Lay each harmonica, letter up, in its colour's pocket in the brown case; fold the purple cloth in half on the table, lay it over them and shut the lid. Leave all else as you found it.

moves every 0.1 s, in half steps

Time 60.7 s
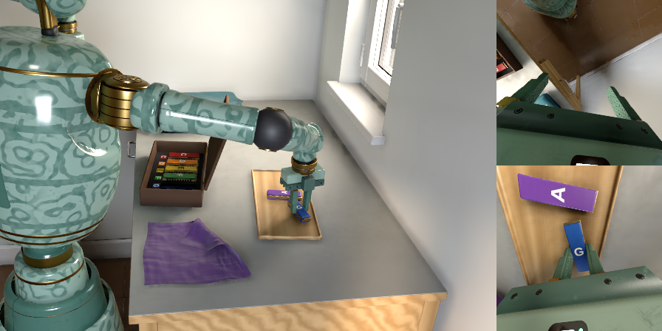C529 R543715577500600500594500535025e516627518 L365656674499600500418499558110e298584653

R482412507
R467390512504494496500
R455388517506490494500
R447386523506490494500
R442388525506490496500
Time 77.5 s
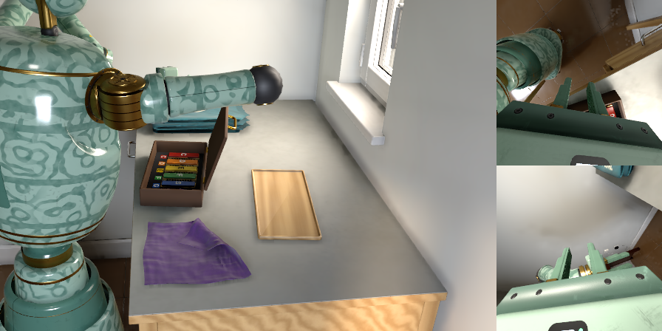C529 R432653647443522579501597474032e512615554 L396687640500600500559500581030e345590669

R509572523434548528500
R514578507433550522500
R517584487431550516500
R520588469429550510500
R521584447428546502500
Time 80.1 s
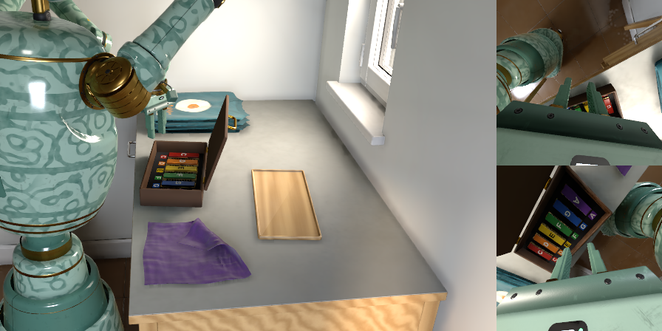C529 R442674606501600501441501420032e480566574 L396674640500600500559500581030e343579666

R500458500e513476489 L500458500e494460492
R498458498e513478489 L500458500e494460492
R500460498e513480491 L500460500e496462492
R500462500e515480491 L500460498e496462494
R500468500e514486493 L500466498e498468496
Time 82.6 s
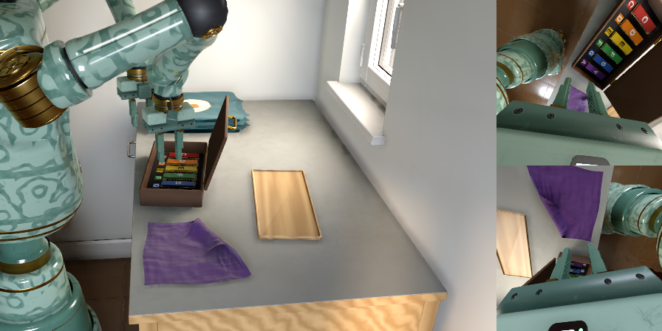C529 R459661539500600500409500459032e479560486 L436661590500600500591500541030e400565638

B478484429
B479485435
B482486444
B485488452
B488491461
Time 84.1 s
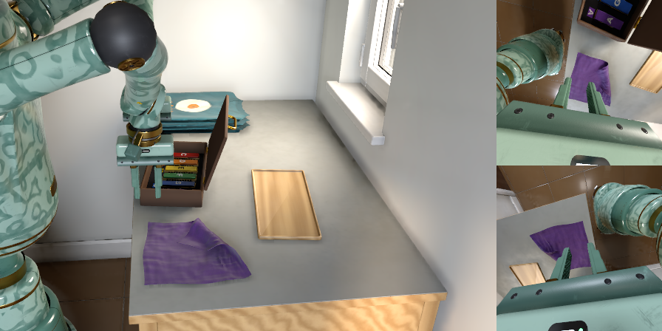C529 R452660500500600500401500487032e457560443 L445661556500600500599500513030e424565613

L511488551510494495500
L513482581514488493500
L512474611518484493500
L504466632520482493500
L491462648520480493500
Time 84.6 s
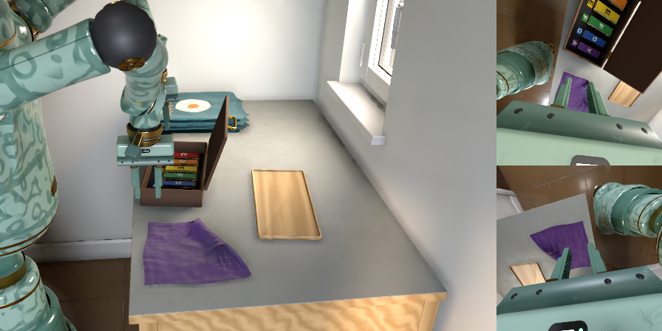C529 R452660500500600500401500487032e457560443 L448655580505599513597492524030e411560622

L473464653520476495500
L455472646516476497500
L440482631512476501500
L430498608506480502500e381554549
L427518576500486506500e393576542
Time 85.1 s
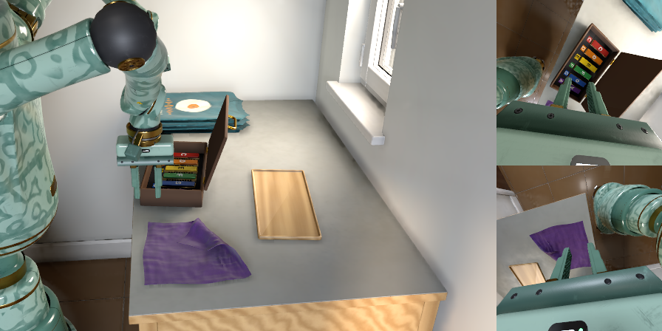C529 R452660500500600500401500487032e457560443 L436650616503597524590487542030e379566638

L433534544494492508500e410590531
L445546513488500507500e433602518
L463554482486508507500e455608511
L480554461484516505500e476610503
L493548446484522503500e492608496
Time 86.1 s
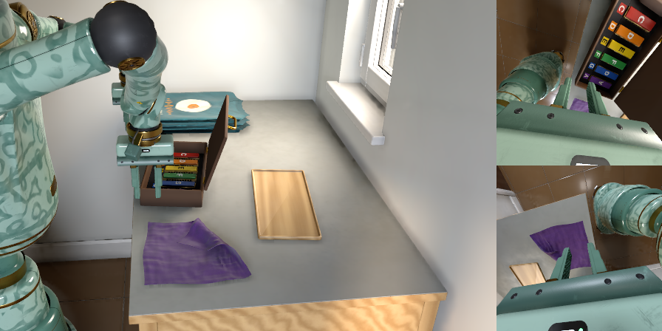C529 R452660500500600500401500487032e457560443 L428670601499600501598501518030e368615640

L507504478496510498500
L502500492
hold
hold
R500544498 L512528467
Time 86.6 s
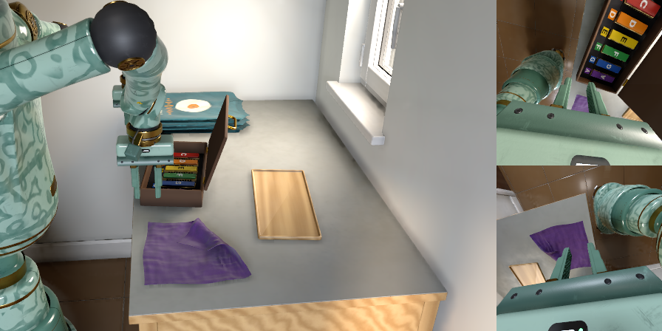C529 R452660500500600500401500487032e457560443 L429670598500600500599500513030e369618639

R498586498e530580508 L524556435
R500604498 L531566422
R500604498e524614497 L531566422
R498604498e519624483 L529564422
R498604498e507628482 L527564421500498500500
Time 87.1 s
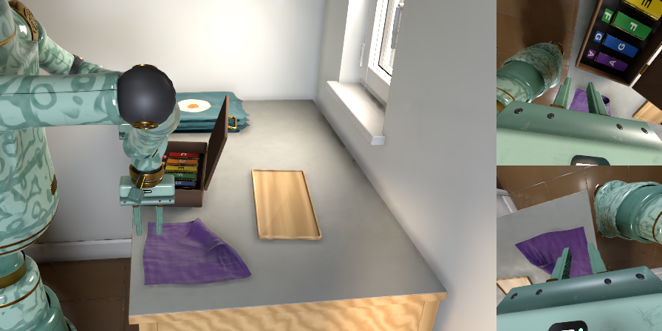C529 R452686500500600500401500487032e463586444 L436687579500600500599500513030e381640626

R498604496e499612488 L529566422
R498594498e492590500 L530564424
R498560498 L527564423
R500522500 L524558429
L515536455
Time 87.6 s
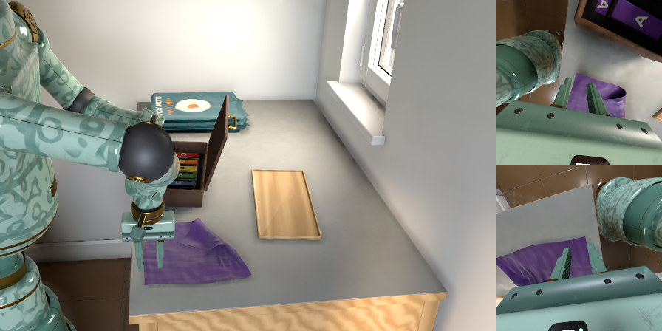C529 R452706500500600500401500487032e462606443 L444704558500600500599500514030e390655607

L505514484
hold
hold
L500500500
hold
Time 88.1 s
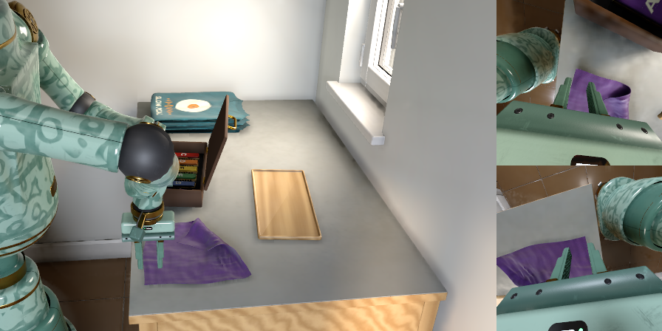C529 R452706500500600500401500487032e462606443 L444706556500600500599500514030e391656605

R498502500 L500504500
R496522504500502500500e492536496 L498522500500502500500
R493544510e486558499 L498542500
R494550508500502500500 L498548502
R496544506 L498544502500502500500
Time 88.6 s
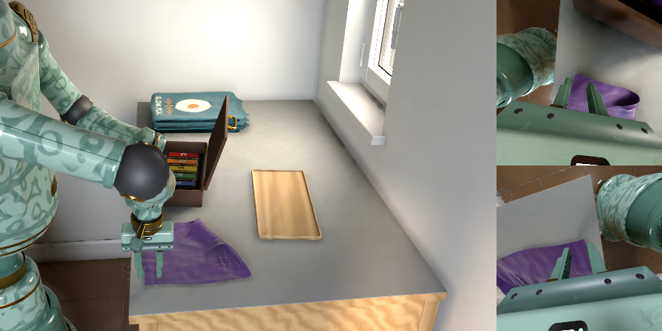C529 R451713501500600500401500488032e460614443 L444714556500600500599500513030e389657603

R496534504 L498536502
R498526500 L500526500
R500516498 L500514500
hold
L498514500500500502500
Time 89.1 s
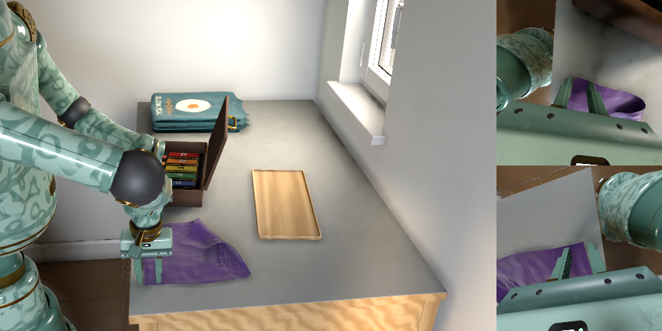C529 R451718502501600501401501488031e459618445 L444718556501600500599499512029e388658602

hold
hold
R500508500 L498510500
R500506500500500502494 L498508500500500504494
L500506500
R498506498500500502494 L498506498500500502494
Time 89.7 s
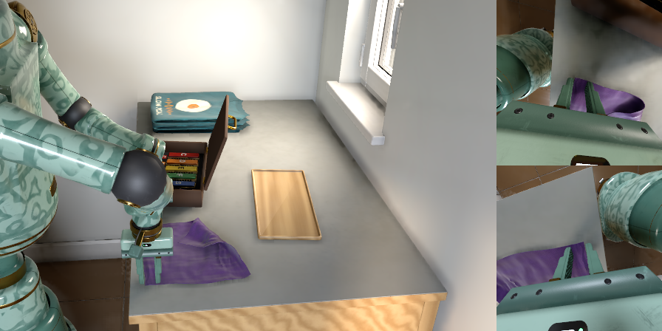C529 R451718502501600501401501488025e459618445 L444718556501600501599499512023e388658602

hold
R496506498500500502494 L496508498498500502494
hold
R494506498498502502495 L494508500500500504496
hold
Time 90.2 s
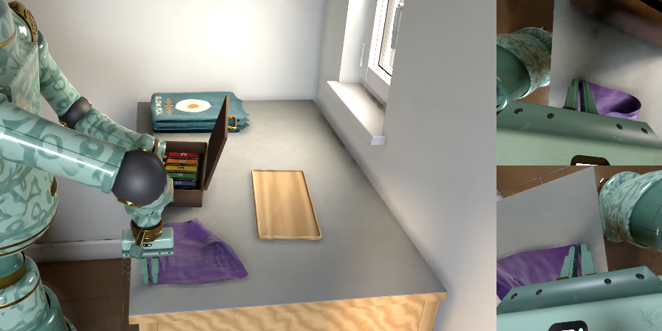C529 R451718502501600500401502488009e459618445 L445718556501600501599499512006e388658602

R494506498500500504497 L494508500500500502497
hold
R494506498500500502497
hold
hold
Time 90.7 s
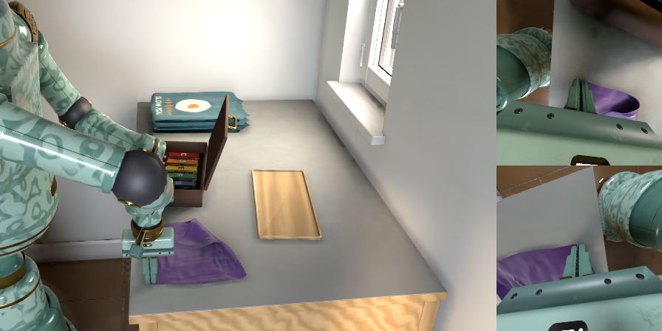C529 R451718502501600500401501489002e459618445 L445718556501600501599499512002e388658602

hold
R504478498 L504480500
R512450499500500502504 L512452499e516494501
R522426495 L520426493
R521416487500498500500 L519416485
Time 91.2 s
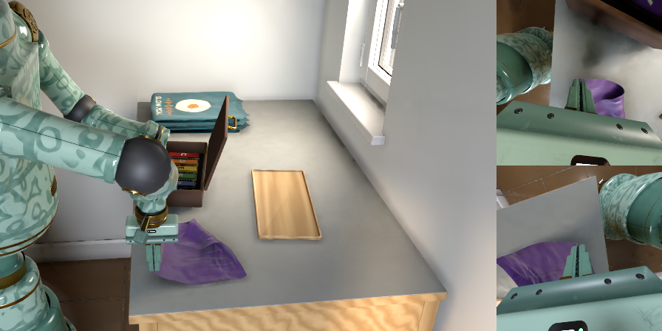C529 R454706501500600501401501488002e461611442 L448706555500600500599499512002e391657602

R519408477 L517408475500498502500
R518402471498498502500 L516402469
R516396469498496502500 L512396467500498502500
R512396471 L506396466
R499400476500498500500 L496398470500498500500
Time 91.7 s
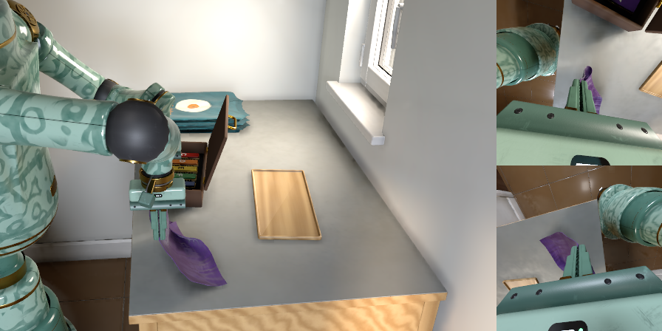C529 R459682494500600500401500486002e462591431 L451682548500600501599500514002e409646604

R487406479 L485404477e566414528
R475408485 L473408484498498502500
R467416490 L465416490
R464426494 L462426492
R466444494 L466446494
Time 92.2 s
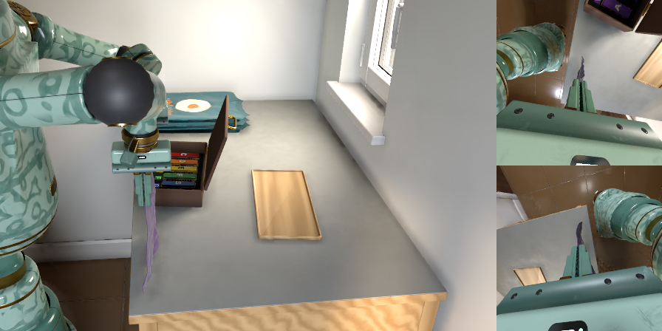C529 R451657490501600500401501486002e458574424 L443658544501600500599499515002e422624610

R484488497 L484488497
R506532500 L506530500e488532493
R530552506 L528550504e481554485
R546552509 L546552509
R554550507 L556550509
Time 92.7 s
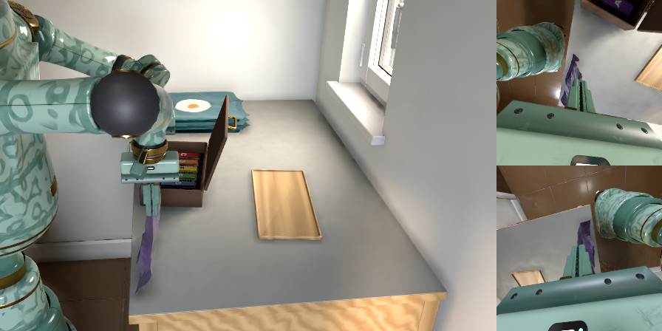C529 R457666491500600500401500486002e460579425 L449666545499600500599501515002e420630609

R560548507 L561548512
R566546510 L567548512e490546465
R569546512 L569548512e492544459
R569544512 L569546512e497538456
R568542510 L567542514
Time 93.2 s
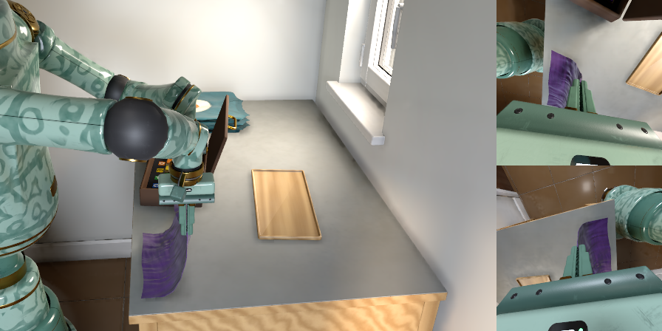C529 R473678493499600500401499486002e462590429 L465678547499600500599501515002e418641599

R570540510 L569542514
R569540512 L571542512
R567540512 L569542512
R564536510 L563536512
R540520506 L540522506
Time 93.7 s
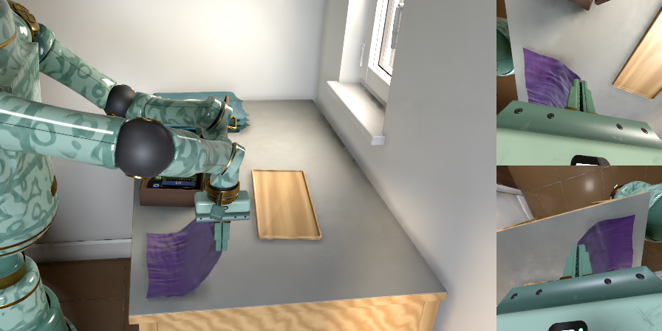C529 R493690496500600500401500486002e463601438 L485690550498600500599502515002e422643587

R516506503 L516508503
L504498500
R500498502500500500500
hold
hold
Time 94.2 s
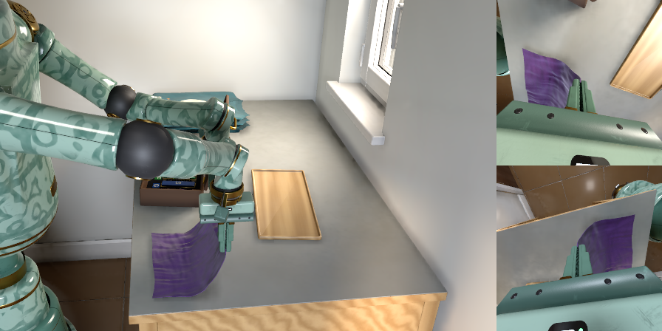C529 R494690496500600500401500486002e463602439 L486690550500600500599500515002e423643586

hold
R474510496500498494490e501492490 L474510496500500494490
R452524495503498488500e499492480 L448522493503498488500
R440528493503498486500 L436530494503498486500
R440526493503498488500 L438528492503498488500
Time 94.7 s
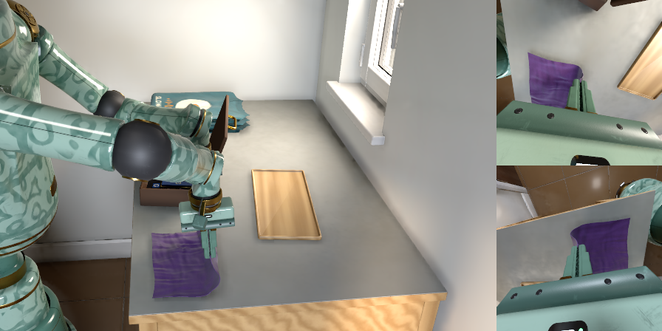C529 R484694495508600502402508484002e462601436 L475695549508600501598492516002e415649591

R444530493503498488500 L440530493503498488500e443536517
R446532493503498486500 L442532491503498488500
R448532493503498484500 L446532493503498486500
R452532493503500484500 L450532493505500482500
R454534491503500482500 L454534491505500482500
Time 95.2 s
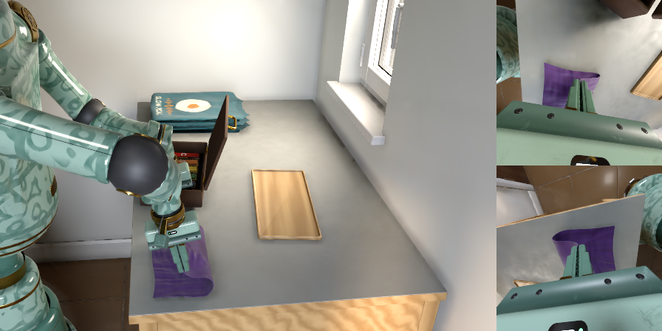C529 R470703494522598504404522484002e461606433 L461704547522597504596478516002e399657596

R456534491503500482500 L456534491503500482500
R458532492503500482500e486550491 L458532492503500484500
R462528492501500484500e481556485 L462530494503500486500
R468524494503500488500e481548489 L468526494503500488500
R474520496503500490500e486534495 L472522494503500490500
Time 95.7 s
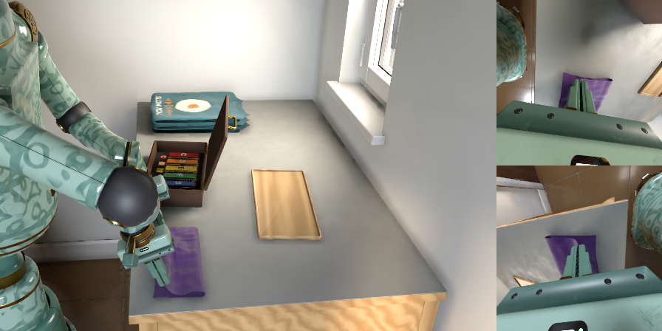C529 R460711492535594506408535484002e457618430 L451711545535594506592465516002e388660599

R474520494500500492500 L474520496502500492500
R476520495500500494516 L476518497502500494516
R486512497500500496500 L484510497500500496500
hold
hold
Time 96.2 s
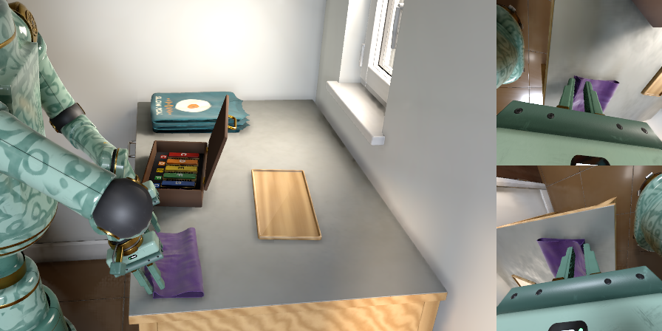C529 R456714491538592506409539485018e455624431 L447715545538592507591461516018e383661600

R496498500 L498500500
R482490497500500502500 L484492497500500502500
R472480494500500506500 L472480494500500506500
R486460497497500516500 L484460497497500518500
R512446503494500526503 L512446503494500528503
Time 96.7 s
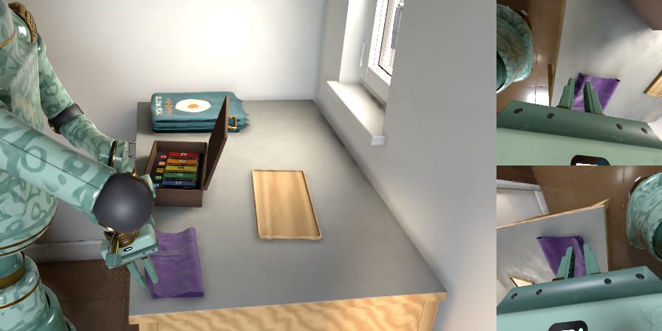C529 R453708491531595505406531484018e456620429 L444708544530595505594469516018e382661599

R548458509494500530500 L550456509494500528500
R573480514494500528504 L575478512494500526504
R587494517497500524500 L587494515495500524500
R589498517497500522503 L589500517495500522503
R585500515497500522500 L585502517495500520500
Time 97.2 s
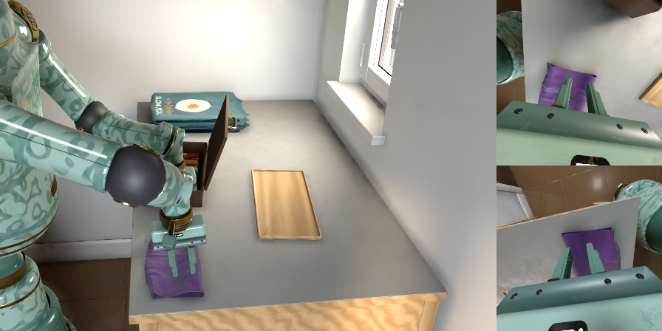C529 R474704494508600501402508483028e460610432 L465705548507600502598493517028e401657592

R577500517497500520500 L579500515495500518500
R549502511499500512500 L550500509497500512500
R518502503500500504500 L518500505
R502498498 L502498502
hold
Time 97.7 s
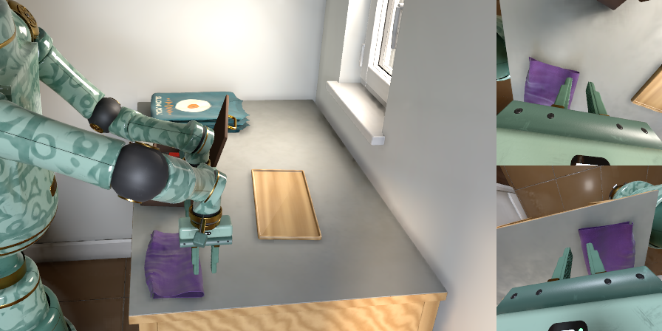C529 R483705496500600500401500483028e461612438 L474705549500600500599500517028e412652587

L500500500
hold
hold
hold
R498500498 L498498500
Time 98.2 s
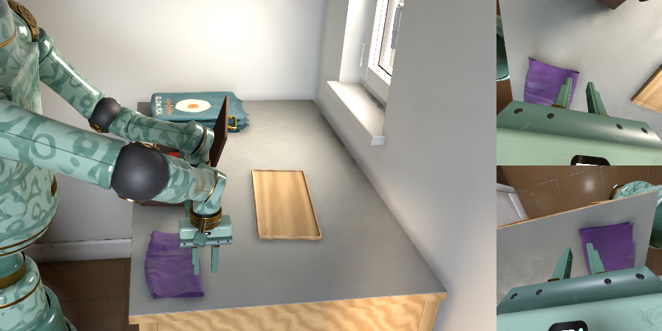C529 R483705496500600500401500483028e461612438 L474705549500600500599500517028e412652587

R498500498 L498498500
hold
hold
R492522494 L494522494
R487544487 L489544487
R485550485500502500500 L487550487500502500500
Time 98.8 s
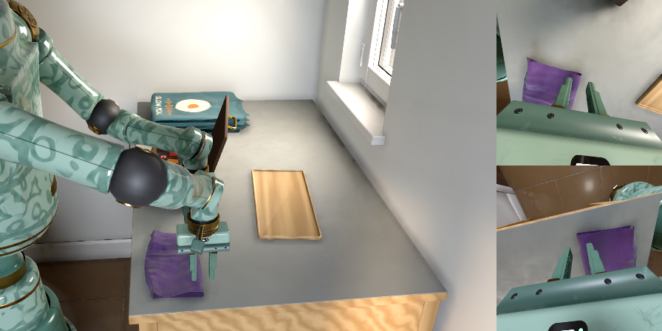C529 R481710494500600500401500483028e460615437 L472710548500600500598500517028e411654586

R489542487 L491544489
R492536494 L494536494
R498528498 L496528498
R500514502 L498514500
R498506500
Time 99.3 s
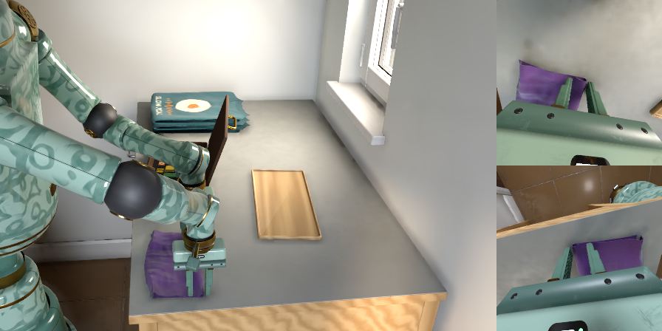C529 R480718493500600500401500484028e458620438 L471717547500600500599500516028e410655584

hold
L498508500
hold
hold
R500506500500500500494 L498508500500500500494
hold
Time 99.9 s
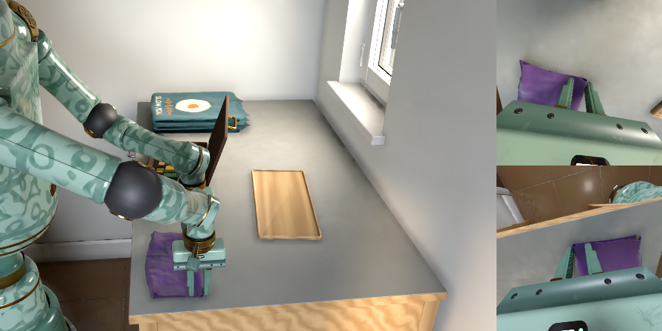C529 R480718493500600500401500484022e458620438 L471718547499600500599501516022e410655584

R500506500500500498494 L500508502500500498494
hold
R502508500500500500494 L502508502500500500494
hold
R500506500500500500496 L500508502500500498496
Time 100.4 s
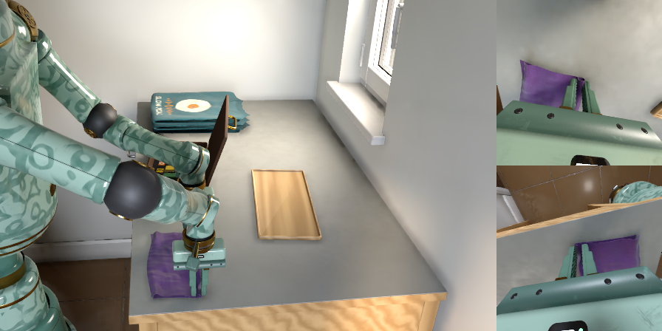C529 R480718493500600500401500484008e458620438 L471718547500600500599500516010e410655584

hold
R498508500500500500497 L500508502500500500497
hold
R498508500500500500497 L500508500500500500497
hold
hold
